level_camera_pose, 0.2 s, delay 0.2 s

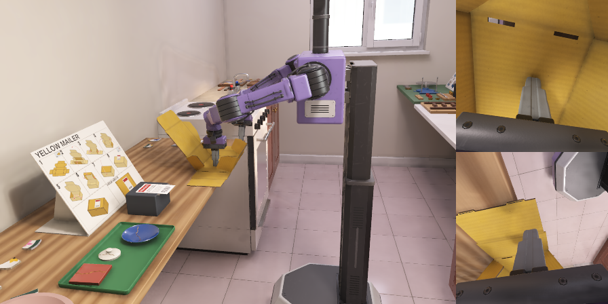R 41 549 1946, -12 91 -39, 97 1 -26, 0. L -81 584 1704, -1 100 0, -97 -1 22, 0. Base. Camera 1439, -1 30 95, 100 5 0
R510637737488591461597501474000 L480646676499600500403499522000 B500500500

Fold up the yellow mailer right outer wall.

R514637741490591461597500475000 L481648676500600500402501522000
